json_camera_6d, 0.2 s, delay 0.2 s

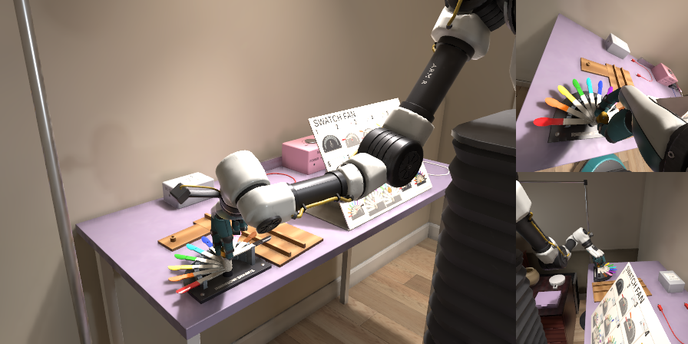R -69 160 853, -1 94 33, -25 -32 91, 12, tips 7 34 123, 24 55 124, 8 68 126, -10 41 57, -22 41 52. Base. Camera 508, -1 -94 -34
{"arm": {"position": [-0.069, 0.160, 0.853], "rotation": [-0.967, 0.079, -0.241, -0.254, -0.320, 0.913], "gripper": 0.012, "thumb": [0.007, 0.034, 0.123], "index": [0.024, 0.055, 0.124], "middle": [0.008, 0.068, 0.126], "ring": [-0.010, 0.041, 0.057], "little": [-0.022, 0.041, 0.052]}, "base": [0.000, 0.000, 0.000]}

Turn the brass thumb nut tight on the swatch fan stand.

{"arm": {"position": [-0.062, 0.160, 0.858], "rotation": [-0.991, -0.031, 0.131, 0.134, -0.338, 0.931], "gripper": 0.000, "thumb": [0.019, 0.064, 0.110], "index": [0.020, 0.044, 0.119], "middle": [0.005, 0.047, 0.117], "ring": [-0.010, 0.043, 0.056], "little": [-0.022, 0.042, 0.051]}, "base": [0.000, 0.000, -0.001]}
